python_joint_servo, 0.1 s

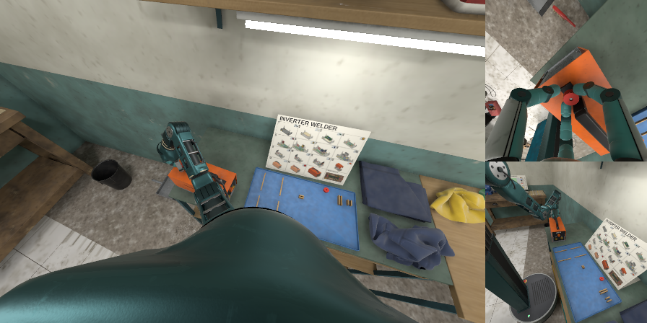R joints -40 36 78 34 -92 128, 433 382 147, 0 0 -100, 19 -98 0, 26, tips 0 -20 151, 19 11 151, -20 11 152. Torso joints 743. Base. Camera 99 13 804, 53 10 -84, 19 -98 0
arm.servo_j([-0.706, 0.629, 1.368, 0.594, -1.603, 2.226])
arm.gripper.move(0.026)
arm.move_thumb(0.000, -0.020, 0.151)
arm.move_index(0.019, 0.011, 0.151)
arm.move_middle(-0.020, 0.011, 0.152)
torso.move(0.743)
base.move(0.000, 0.000, 0.000)

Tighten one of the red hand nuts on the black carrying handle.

arm.servo_j([-0.746, 0.570, 1.482, 0.349, -1.443, 2.652])
arm.gripper.move(0.011)
arm.move_thumb(0.000, -0.013, 0.149)
arm.move_index(0.010, 0.006, 0.147)
arm.move_middle(-0.008, 0.004, 0.147)
